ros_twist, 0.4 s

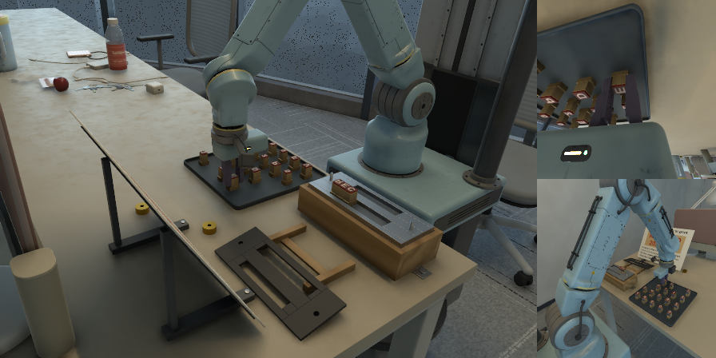R 525 -36 780, -1 0 -100, 100 -1 -1, 17. Camera 930 608 1211, -54 -69 -49, -80 59 5

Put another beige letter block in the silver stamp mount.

twist: {linear: {x: 0.000, y: 0.000, z: 0.037}, angular: {x: 0.00, y: 0.00, z: 0.00}}
gripper: {position: 0.009}
